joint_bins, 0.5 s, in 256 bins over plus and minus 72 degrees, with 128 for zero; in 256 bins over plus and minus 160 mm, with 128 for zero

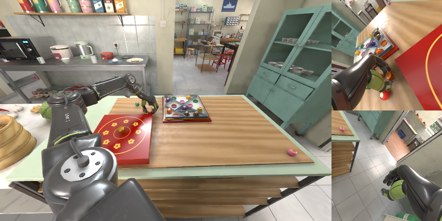R joints 103 105 -59 126 -88 97 -146, 289 -445 230, 0 0 -100, 97 -25 0, 15, tips 15 32 125, 21 62 125, 4 62 125, -12 62 122, -27 64 109. L joints 76 89 -79 75 123 -69 -66, 409 541 35, 0 1 -100, -71 71 1, 29, tips 15 -25 124, 24 -69 125, 6 -69 125, -10 -40 66, -22 -39 60. Torso joints 312. Base. Head 46 37. Camera 80 63 475, 56 57 -60, 71 -70 0

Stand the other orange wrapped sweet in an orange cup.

128 128 128 128 128 128 128 39 128 128 128 128 128 128 128 128 128 128 128 128 128 128 128 127 128 127 128 129 129 127 21 129 120 126 128 132 127 128 132 127 128 128 126 128 128 128 128 128 128 128 128 128
